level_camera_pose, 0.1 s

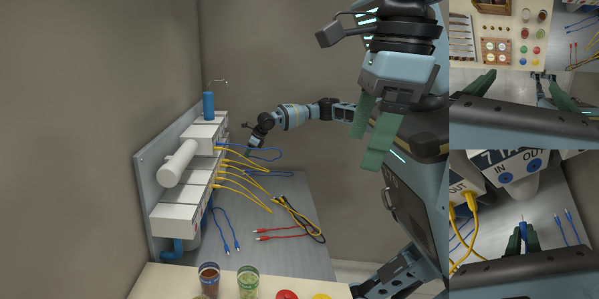R 93 519 1176, -45 89 9, 27 4 96, 13. L 192 132 331, -13 99 4, 32 0 95, 110. Base. Camera 693, -1 38 93, 100 3 0
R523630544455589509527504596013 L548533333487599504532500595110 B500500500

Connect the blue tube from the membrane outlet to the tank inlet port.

R515628545448585508516500599000
